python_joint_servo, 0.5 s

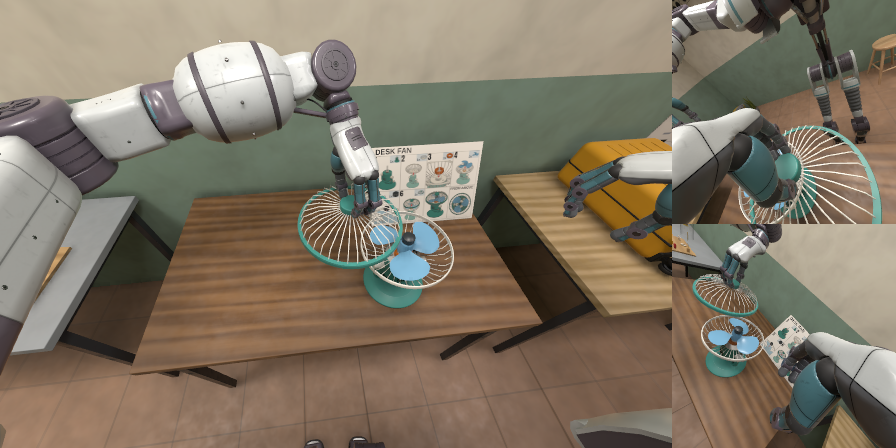R joints 61 120 -55 127 121 -37 -28, 425 -512 421, 0 1 -100, 87 49 0, 54, tips 21 21 153, 34 95 155, 9 95 154. L joints 103 25 -84 97 122 -86 -78, 556 -68 371, 0 0 -100, 86 51 0, 41, tips 21 -27 153, 34 -89 155, 9 -88 154. Torso joints 513. Camera 168 -6 760, 64 -5 -77, -7 -100 0
right.servo_j([1.073, 2.091, -0.954, 2.213, 2.118, -0.654, -0.495])
right.gripper.move(0.054)
right.move_thumb(0.021, 0.021, 0.153)
right.move_index(0.034, 0.095, 0.155)
right.move_middle(0.009, 0.095, 0.154)
left.servo_j([1.795, 0.428, -1.470, 1.685, 2.123, -1.504, -1.356])
left.gripper.move(0.041)
left.move_thumb(0.021, -0.027, 0.153)
left.move_index(0.034, -0.089, 0.155)
left.move_middle(0.009, -0.088, 0.154)
torso.move(0.513)

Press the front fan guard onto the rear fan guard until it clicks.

right.servo_j([1.074, 2.091, -0.954, 2.214, 2.118, -0.653, -0.495])
right.move_index(0.034, 0.094, 0.155)
left.servo_j([1.822, 0.238, -1.472, 1.609, 2.094, -1.375, -1.154])
left.gripper.move(0.026)
left.move_thumb(0.024, -0.062, 0.142)
left.move_index(0.032, -0.069, 0.150)
left.move_middle(0.008, -0.070, 0.148)
